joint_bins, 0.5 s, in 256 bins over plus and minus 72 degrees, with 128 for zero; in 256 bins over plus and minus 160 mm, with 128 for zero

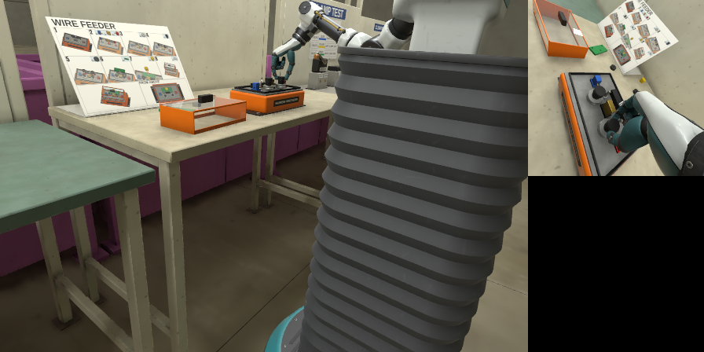R joints 35 25 81 47 -88 -39, 567 -335 966, -1 -1 -100, 77 64 -1, 10, tips 14 30 124, 16 66 125, 7 43 70, -10 40 62, -21 40 55. Torso joints 417. Base. Camera -147 739 1089, 54 -75 -38, -80 -60 6

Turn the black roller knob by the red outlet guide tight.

119 103 139 42 134 225 0 128 128 128 128 128 128 128 128 125 128 129 125 128 128 126 128 128 128 128
